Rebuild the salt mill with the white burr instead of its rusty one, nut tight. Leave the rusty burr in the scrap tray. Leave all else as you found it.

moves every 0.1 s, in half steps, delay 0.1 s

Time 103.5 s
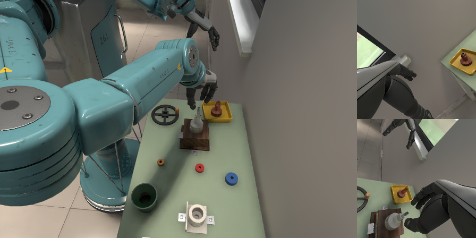C549 R516605352500600502571499571032t515523624i524570626m507570625e463546272 L522607433500600500400500506096t515512623i521394624m504394625e478595495

R449482421500478500500t500489500i500511500m500511500
R443494410500476500500t500484500i500516500m500516500
R443498406500476500500t500482500i500518500m500518500
R443502406498474501500t500484500i500515500m500515500
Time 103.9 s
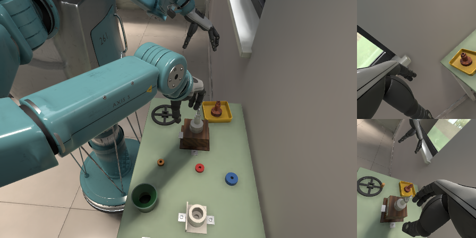C549 R504602334500600502558499581062t515509625i524586626m507586625e440547263 L522607433500600500400500506096t515512623i521394624m504394625e478595495

R441508407498474501500
R442518409498474501500
R444528408498476501500
R448540415498478501500e434514505 Le500502500
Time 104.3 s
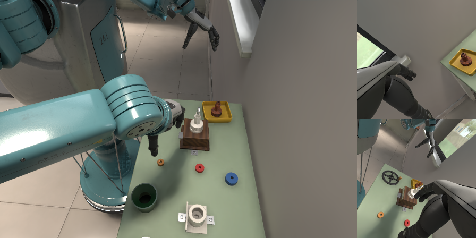C549 R492605315500600501543499591081t515499624i524595626m507595625e420548262 L522607433500600500400500506096t515512623i521394624m504394625e478595495

R454550425498480501500
R463560438498482501500
R470572450498486501500
R478578464498490501500
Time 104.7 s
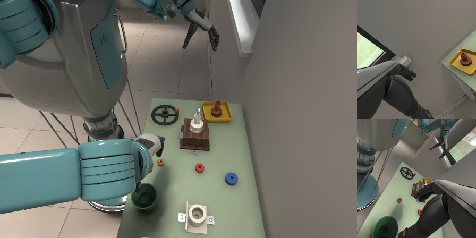C549 R484618301500600501531499595081t515498624i524595626m507595625e413550263 L522607433500600500400500506096t515512623i521394624m504394625e478595495

R485580477498494501500
R492568486
R496548493
R499528498
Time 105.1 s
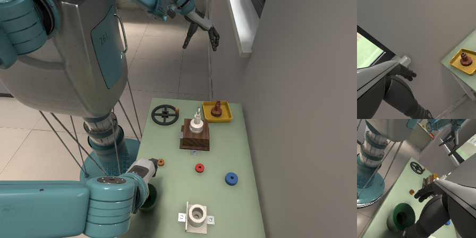C549 R481632297499600501528500596081t515498624i524595626m507595625e417550262 L522607433500600500400500506096t515512623i521394624m504394625e478595495

hold
hold
hold
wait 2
R501500502
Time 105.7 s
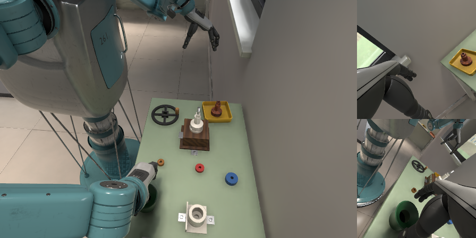C549 R481633297500600500528500596081t515498624i524595626m507595625e418550262 L522607433500600500400500506096t515512623i521394624m504394625e478595495

hold
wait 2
R500508500
R500516500
R501528502
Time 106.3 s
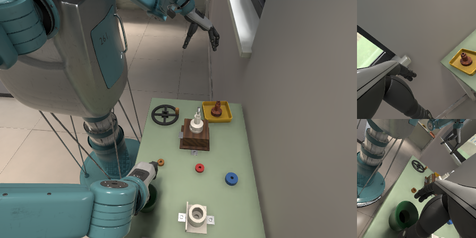C549 R482635298500600500528500596081t515498624i524595626m507595625e419551262 L522607433500600500400500506096t515512623i521394624m504394625e478595495

R499536503
R500536500
R499528498t500502500i500499500m500497500
R500522500t500508500i500493500m500491500
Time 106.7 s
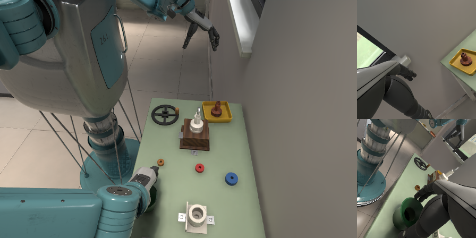C549 R482641298499600500528500596081t515498624i524595626m507595625e423551262 L522607433500600500400500506096t515512623i521394624m504394625e478595495

R500516500t500511500i500490500m500488500
Rt500511500i500490500m500488500
R500502500t500511500i500490500m500488500
Rt500510500i500490500m500495500
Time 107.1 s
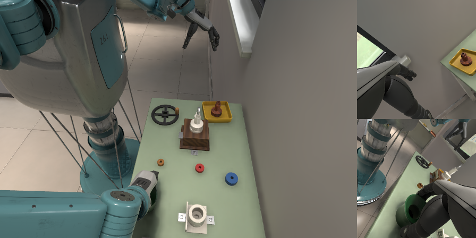C549 R482644298500600500528500596059t515509625i524584626m507582625e425551262 L522607433500600500400500506096t515512623i521394624m504394625e478595495

Rt500509500i500495500m500495500
Rt500499500i500500499m500499500
Rt501505499i500498499m499495499
R500498500t501512498i499493499m499492498
